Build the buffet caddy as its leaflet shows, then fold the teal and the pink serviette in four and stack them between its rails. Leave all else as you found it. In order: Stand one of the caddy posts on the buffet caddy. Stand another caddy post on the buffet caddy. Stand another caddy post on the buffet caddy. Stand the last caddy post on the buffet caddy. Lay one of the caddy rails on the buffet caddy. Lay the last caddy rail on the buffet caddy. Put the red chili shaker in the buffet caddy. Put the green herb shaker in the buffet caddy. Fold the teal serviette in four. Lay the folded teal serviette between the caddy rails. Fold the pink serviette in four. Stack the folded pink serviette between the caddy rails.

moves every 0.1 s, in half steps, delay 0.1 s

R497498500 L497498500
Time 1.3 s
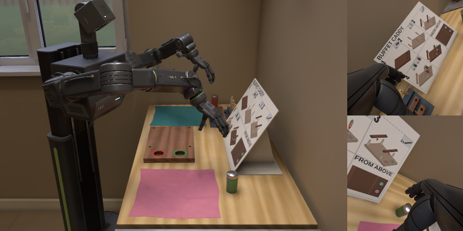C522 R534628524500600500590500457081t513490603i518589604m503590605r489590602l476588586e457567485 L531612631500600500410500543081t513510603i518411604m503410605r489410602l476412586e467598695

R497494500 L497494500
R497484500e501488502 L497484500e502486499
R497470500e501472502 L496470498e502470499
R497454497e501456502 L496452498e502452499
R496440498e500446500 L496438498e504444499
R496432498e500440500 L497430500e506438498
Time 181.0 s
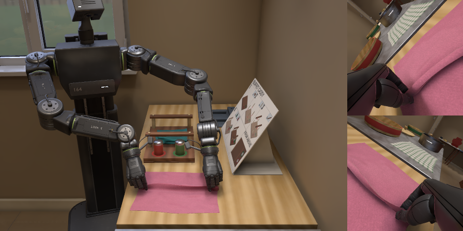C522 R472671499525597503511500401000t514531605i514541605m505537559r492533553l483533548e384613533 L529671496508600500498500600000t512467606i514456606m505463557r492467552l483467547e521601589

Rm500500497r500500498l500500498 Lm500500498r500500498
Rr500500498l500500498 Lm500500498r500500498l500500498
Rm500500498r500500498
R496498501m500500498r500500498l500501498 L500500503m500499498r499499498l500499499
R496490501r500501498 L500490503l500499499
R497478500m500501498 L500478503
R497462500t501519493i503484493l500501499 L497462503r500499499l500499499
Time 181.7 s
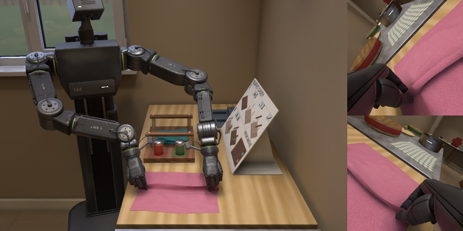C522 R471671499525597503511501401000t514531605i514541605m505537554r492534548l482534544e384612533 L529671496508600501498500600000t512467606i514456606m505463553r491466548l482466544e522601589

R497454503t500514496i502490496r499501499 L497452503
R495452504t500512496i502491496 L497450503r500499499
R497460503t500513496r499501500l500501500 L497460503r500499500
Rt500514496i501490496r500501500 L496474501
Lr500499500
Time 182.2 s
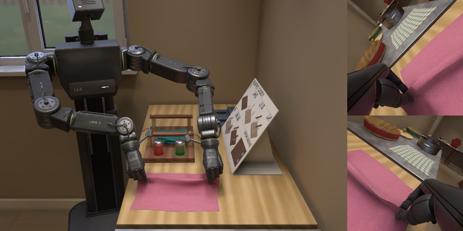C522 R471663499525597503511500401000t514531606i516541605m505538553r491535547l482535543e383609531 L529664496508600500498500600000t512467606i514456606m505462553r492465547l482465543e523598591

Rm500500501
hold
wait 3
R494498500
hold
hold
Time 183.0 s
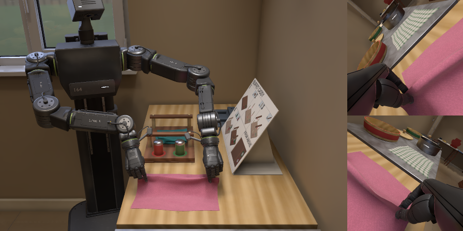C522 R471662499525597503511500401000t514532606i516542606m505538554r492536547l482535543e382609531 L529662496508600500498500600000t512467606i514456606m505462553r492464547l482465543e524597591

hold
R498500501
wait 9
R497478500500498500500 L498478504500498500500
R496454498500496500500 L497454505500496500500
R496424495500494500500e493462482 L497424508499494498500
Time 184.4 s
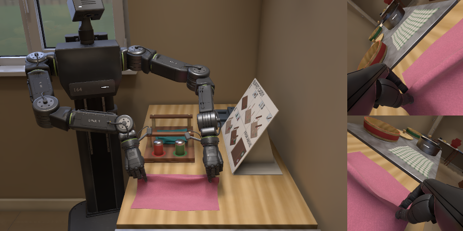C522 R471661498525597503511500401000t514532606i516542606m505538554r492536547l482535543e382609531 L529661496508600500498500600000t512467606i514456606m505462553r492464547l482465543e524597591

R496402493499492498500e492450478 L497404508500492500500
R498388486500490500500e490442479 L497386505500490500500
R499380477500488500500e495424478 L497380497500490500500
R501386455500488500500e501420483 L499386477500490500500
R502398429500490500500e513424491 L501400452500490500500
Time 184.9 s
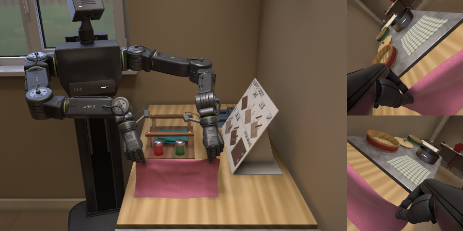C522 R471642495525597504517500402000t514532606i516542606m505538554r492536547l482535543e380599527 L529642497508600500492500600000t512467606i514456606m505462553r492464547l482465543e526590594

R504428404e530448504 L503428421
R504460388502496499500e547470515 L503460397
R504498385t499515495i500487494 L504498388502498499500
R503528397t499516494i500485493m500500499 L503530397
R500562445t500518493i501483492 L500560448
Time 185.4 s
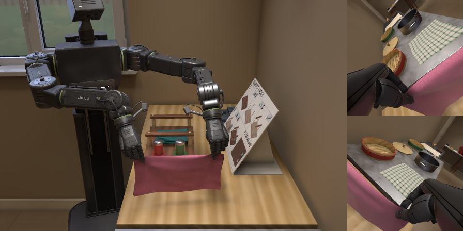C522 R473632474524597507522502402000t514533605i515543606m505538554r492536547l482535543e389589529 L530632477507600502488499599000t512467606i514456606m505462553r492464547l482465543e514586574

R495582504t501519492i502481491 L495582504
R493584559t501521491i503480490 L496582559
R492574594497500500500t501519492i503481491r500501499 L493574593e567526590
R489568607t501517494i503483493e450542485 L491568608e568516603
R488568611t501519493i503482492e458540491 L489568613
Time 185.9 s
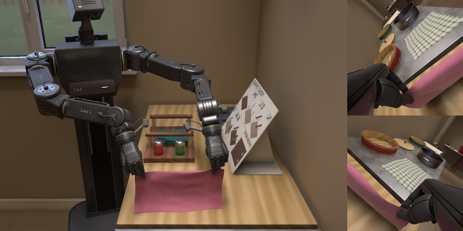C522 R473646479524597506522500402000t513533605i514543605m505538553r492536547l482535543e387596529 L530646483509600501488500599000t512467606i514456606m505462553r492464547l482465543e517592578

R488572608t502521491i504480490e470540499 L488572611
R488574608t502523491i504480490e478546505 L489572610
R489572610e487546509 L490572611
R489566610e492544512 L492568610
R491558603t501517494i503484493e496540514 L492560604
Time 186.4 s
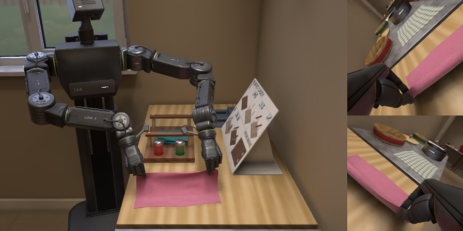C522 R471660501525597505521500402000t513533605i514542605m505538553r492536547l482535543e380604528 L529660504509600501488500599000t512467606i514456606m505462553r492464547l482465543e527594597

R490550593t501515495i503486494l500500499e499536514 L492550594
R493540577t501512496i502489496 L493538577
R494528561l501500500 L493528559t503478491
R496518538t500506497i501494498m500500502r500499501l501499502 L496518538t502486494i503513494m500500502r500500501l500500501
Rt500496499i499506500m500500505r500498505 Lt501500498i500498499m500501506r500501503l501501505
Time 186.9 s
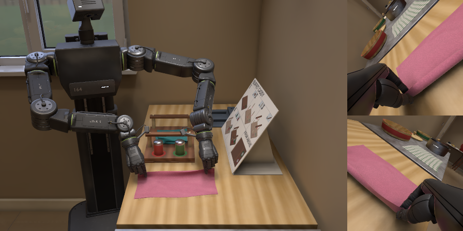C522 R470669517525597506521500402000t513532606i514543605m505538553r492536547l482535543e379611531 L528669521508600501488500599000t512467606i514456606m505462553r492464547l482465543e530595611

Rt499490499i498514500m500498507r500498507l500498506 Lt499510499i497487500r500501505l500501504
Rt500490499i498517500m500499507r500499506l500499504 Lt497512499i493485499m500500505r500501504l500502506
Ri499513499m500500505 L497498503t499512500i496487500m500500505
Ri500506499m500500502r500500502l500500501 Lt500506500i499495500m500501503r500500502
Ri500501500m500500501l500499502 Lt500502500m500500502
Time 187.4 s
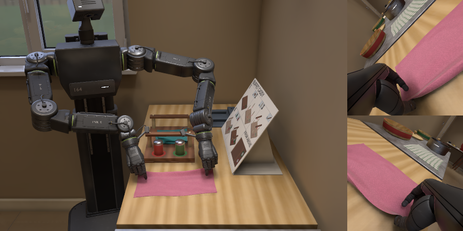C522 R470670518524597506522501402013t513522604i513558605m505537562r492534554l482533548e379612531 L528670522508600502488499599013t512479604i513442605m505463561r492466552l482468550e531595613

Rl500500501 Li500501500r500500502
R498498504r500500501l500500501 L497498503
R497498505 L497498505t500499500
R496498511 L496498511r500500501
R497498515 L497498515
R496498522 L496498522r500501501
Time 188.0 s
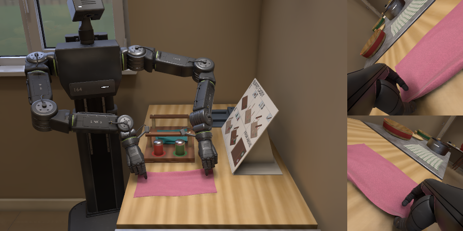C522 R469670519524597506522501402014t513521604i513558605m505536562r492534556l482533550e379612531 L527670523508600502488499599013t513479604i513442605m505463562r492466555l482468550e531595613

R497498527 L497498527
R495498531 L496498532
R496496532 L496496532
R496490530 L496490530
R497482527t500497500i500503500e506490498 L495480525t500503500i500497500
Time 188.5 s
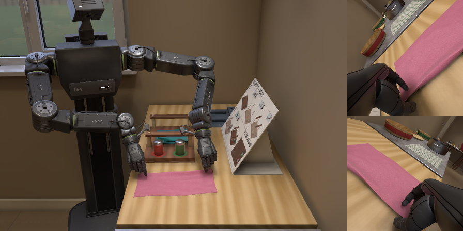C522 R469670524524597506522501402014t513521604i513558605m505536562r492534556l482533550e379614532 L527670528508600501488500599013t513479604i513442605m505463562r492467556l482468550e532594618

R497466518e506470489 L496466520
R498448513e510448481 L495448512t500503500
R497428503t500493500i500507500e512422474 L497428503t500507500i500493500
R498412494t500490500i500510500e512400471 L498412494t500511500i500490500
R499396480e509372471 L499394480
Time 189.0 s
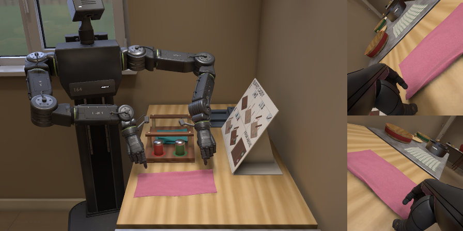C522 R469661527525597506522500402022t513515604i513564606m505536562r492534556l482533550e380607529 L527661531508600501488500599022t512484604i513436605m505463562r492467556l482468550e532590623

R499386469e510360478 L499384469
R500384463e504364483 L498384464t500502500
R498392464e498390494 L498392464e500488484
R499408472e496412498 L498410470e502486477
R499428477e497430503 L499428477
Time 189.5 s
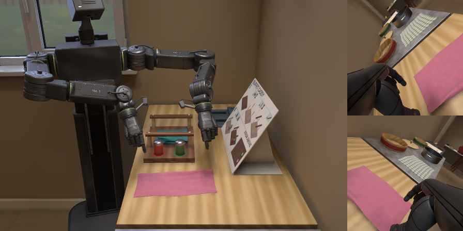C522 R469640521524597506522500402033t513508604i513570605m505536562r492534556l482533550e381582525 L527640525508600501488500599033t512492604i513430605m505463562r492467556l482468550e533586622

R498454486e501450504 L498454486
R499474493
hold
hold
hold
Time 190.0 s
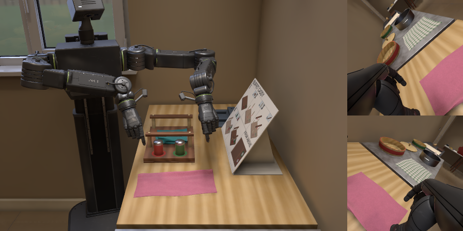C522 R470632519524597506522501402033t513508604i513570605m505536562r492534556l482533550e380572525 L527632522508600502488499599033t512492604i513430605m505463562r492467556l482468550e533585619

hold
B500499501
B501497506
B501494514
B502490522
B502486529
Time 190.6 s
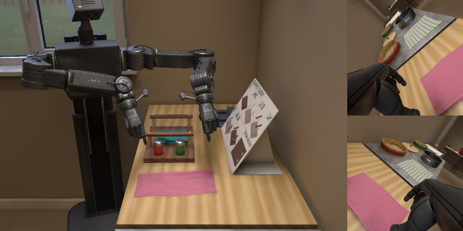C522 R471632520524597507524501403033t513508604i513570605m505536562r492534556l482533550e381572524 L529633525508600502486499599033t512492604i513430605m505463562r492467556l482468550e532585621

R496498501 B503482536
B504479543
B505477549
B505474556
B506471562
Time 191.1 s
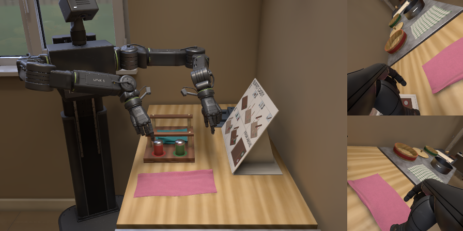C522 R477632526523597510538501408033t513508604i513570605m505536562r492534556l482533550e387572518 L533632540508600503471499596033t512492604i513430605m505463562r492467556l482468550e523585634

B507468567
B508466571
B508464576
B508463580
B509462583
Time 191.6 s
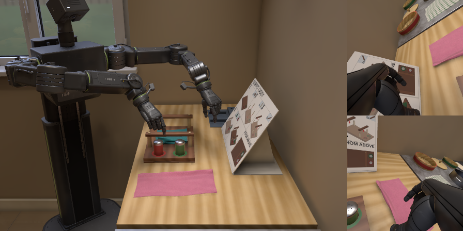C522 R485632540520597516560501420033t513508604i513570605m505536562r492534556l482533550e399572510 L535632567507600505448499585033t512492604i513430605m505463562r492467556l482468550e503585655

L498498501 B510460585
B510459587
B509459588
B509459589
B510458588
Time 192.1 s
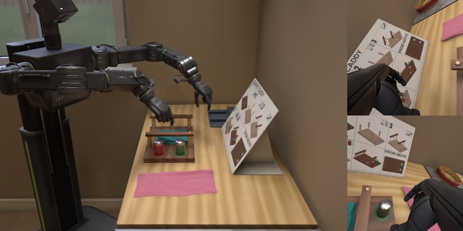C522 R489632558514597521582501442033t513508604i513570605m505536562r492534556l482533550e417572504 L530632600505600507424499565033t512492604i513430605m505463562r492467556l482468550e472585674

B510459588
B510460586
B509461584
B509461581
B508463578
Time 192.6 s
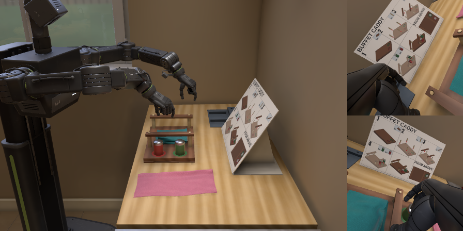C522 R488632577507597524595501470033t513508604i513570605m505536562r492534556l482533550e436572503 L514633630503600508408499539033t512492604i513430605m505463562r492467556l482468550e436585682

B508465574
B507468569
B506470564
B506473558
B505475552
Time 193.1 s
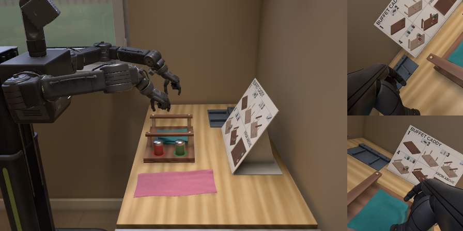C522 R483632592501597525600501495033t513508604i513570605m505536562r492534556l482533550e452572507 L495633649501600508401499515033t512492604i513430605m505463562r492467556l482468550e405585680

B504478546
B503481540
B503485532
B502489525
L499498498 B502492517
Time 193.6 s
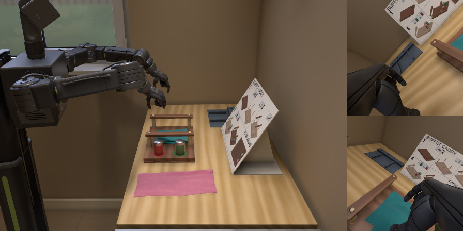C522 R478632600497597525600501510033t513508604i513570605m505536562r492534556l482533550e460572512 L481632657500600508400500500033t512492604i513430605m505463562r492467556l482468550e387585675

B501495510
hold
hold
hold
hold
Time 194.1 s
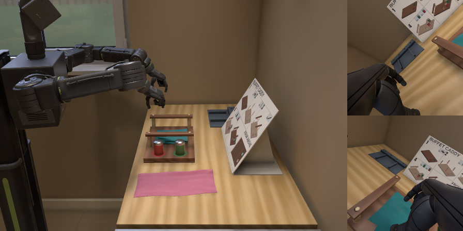C522 R477632601496597525599501512033t513508604i513570605m505536562r492534556l482533550e462572513 L479632659499600508400499498033t512492604i513430605m505463562r492467556l482468550e383585673

hold
R501486489 L500484484
R502476477 L501470470497502500500
R506470458 L506466442494502500500
R512474437 L510472417493504501500
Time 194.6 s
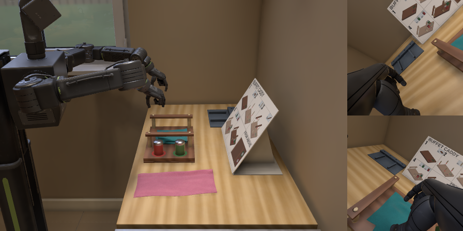C522 R478630599497597525599500512033t513508604i513570605m505536562r492534556l482533550e462571512 L479630657499600508400500498033t512492604i513430605m505463562r492467556l482468550e384584673

R516484415e510486420 L515486386490504501500
R519494396e509490403 L520496364490504501500
R523504383500502500500e504492388 L521506350487506500500
R524510371e497500381 L522512341487506500500
R525516367e491506376 L520516340487506500500
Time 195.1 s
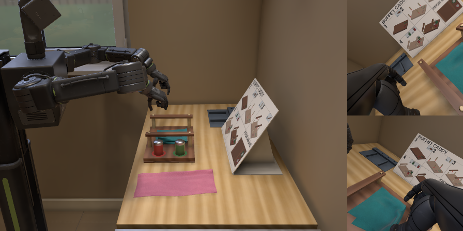C522 R482628582497597525599500512033t513508604i513570605m505536562r492534556l482533550e464569496 L483628633499600501400499501033t512492604i513430605m505463562r492467556l482468550e393585671

R526520364e482508372 L522518339487506500500
R526522364e474510372 L521518337487506500500
R524522363e464512370 L521520337486506502500
R524522363e456514379 L521520337487506500500
R526522364501502502500e448514381 L522520339486506499500
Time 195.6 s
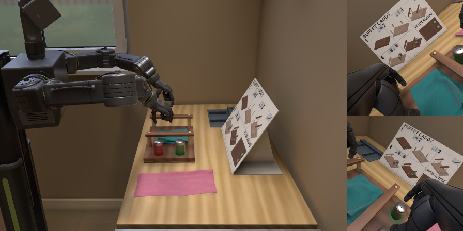C522 R487632555497597525599500511033t513508604i513570605m505536562r492534556l482533550e460570470 L488632601498600492400498505033t512492604i513430605m505463562r492467556l482468550e412589663

R526522364e440516385 L522520339486506499500
R526522364e434516393 L522520339486506499500
R527522366 L522518339487504500500
R525526367 L520520340487504500500e576524392
R525534370 L520522340486504499500e568524386
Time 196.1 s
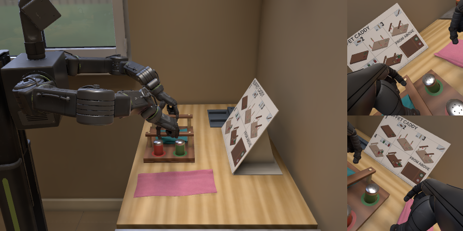C522 R493637528497596526599501511033t513508604i513570605m505536562r492534556l482533550e448573447 L493636568497599484400498509033t512492604i513430605m505463562r492467556l482468550e430595645

R523544374500502500500 L520528343486506499500
R523558383 L521540347486506499500
R518568395 L519556354486506499500
R515578413 L518574374486504499500
R510582436e488526489 L513588396486504499500e507552407
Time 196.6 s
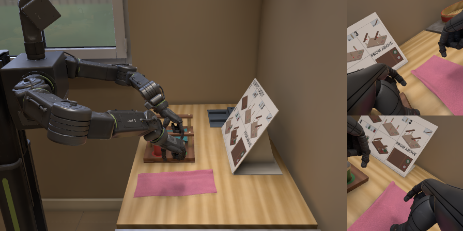C522 R498648504496596527599501510033t513508604i513570605m505536562r492534556l482533550e435579433 L497644537495597475401498513033t512492604i513430605m505463562r492467556l482468550e442601622

R506580458e501522502 L510594428489504499500
R502572475 L505590456490504498500
R501560489 L503578479493502498500
R499546496 L501562492493502498500
R497528500 L500540500
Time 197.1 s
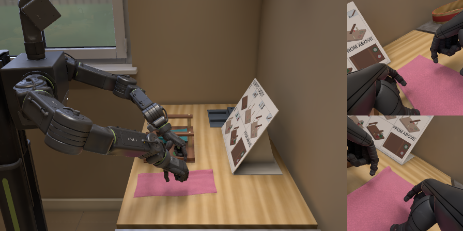C522 R500662496497596527599501510033t513508604i513570605m505536562r492534556l482533550e434583432 L499661524494595469401499516033t512492604i513430605m505463562r492467556l482468550e442610608

hold
hold
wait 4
L497500503
R498498504 L495500507
hold
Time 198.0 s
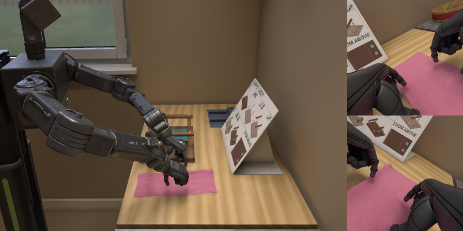C522 R500665496497596526600501510033t513508604i513570605m505536562r492534556l482533550e435585433 L499665524494594467401500516033t512492604i513430605m505463562r492467556l482468550e440613607

hold
R498498504 L498498504
hold
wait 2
R495510497499502498500 L496508493
R492522494499504498500 L496518483502502499500
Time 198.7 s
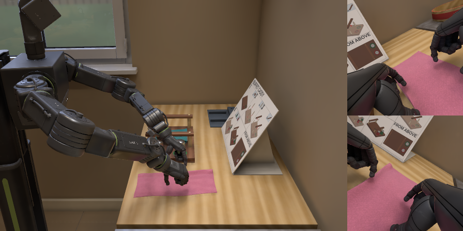C522 R500665497497596526600501510033t513508604i513570605m505536562r492534556l482533550e435585433 L499665524494594467401500516033t512492604i513430605m505463562r492467556l482468550e440614608

R492528491 L495526478
R493528495 L496526483
R496524498 L496524493
R496518501 L496520498
R498510501 L497512500
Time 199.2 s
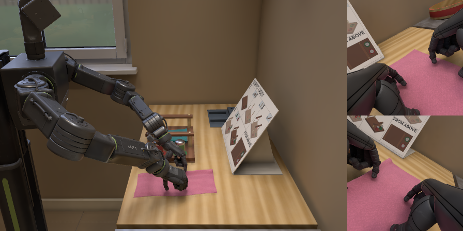C522 R499670496498596526600500508033t513508604i513570605m505536562r492534556l482533550e435588433 L499670521494595468401500517033t512492604i513430605m505463562r492467556l482468550e440616604

hold
L497500500
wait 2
L498500501
R497502503 L498502501
L497504500
Lt501500500
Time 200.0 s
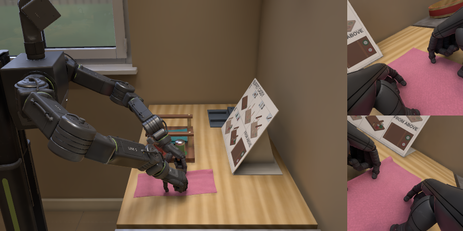C522 R499671496498597526600500508033t513508604i513570605m505536562r492534556l482533550e435589433 L499672521494595468401500517033t512492604i513430605m505463562r492467556l482468550e439617603

R498504501
Rt500500501
Ri499500500
hold
Rt500504500i500495500 Lt500495500i500505500
Rt500503500
Li500505500
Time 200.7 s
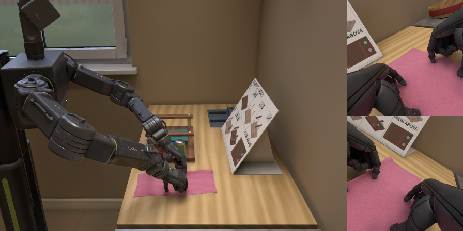C522 R499671496498597526600500508032t513508605i512570605m505536562r492534556l482533550e436589434 L499672521495595468401500517032t513492604i513430605m505463562r492467556l482468550e439617603

Rt500504500i500495500 L498506501t500495500i500505500
Ri500495500 Lt499496500i500505500
R498502501i500495500 Lt499496500
Ri500495500 L498504501t499496500i500505500
R498504501t500504500i500495500 Li500505500
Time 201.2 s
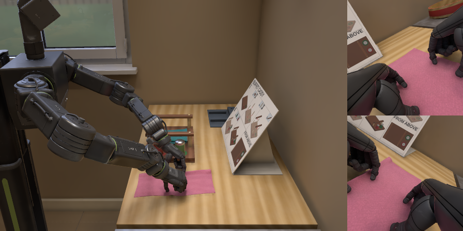C522 R499671496498597526600500508027t513510605i513564605m505536562r492534556l482533550e436589434 L499672521495595468401500517026t514487605i513435605m505463562r492467556l482468550e439617603

Rt500504500i500494500 Lt499495500
Rt499504500i500494500 Li500505500
Rt499505500i500494500 L498506501t499495500i499505500
Rt499505500i500494500 Lt499495500i499505500
Rt499506500i500494500 L500506503t499495500i500506500
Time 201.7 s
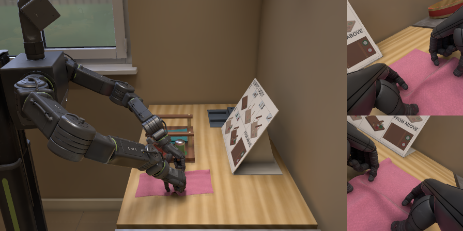C522 R499671496498597526600500508021t513513605i513558606m505536562r492534556l482533550e435589433 L499672521495595468401500517019t513483605i513440606m505463562r492467556l482468550e439617603

Rt499507500i500493500 Lt499495500i500506500
Rt499507499i500493499 Lt499495500i500507500
R498504501t500508499i501493499 Lt499494500i500507500
Rt500507500i501494500 Lt499494500i500508500
Rt499506500 L498504504t499494499i500508499
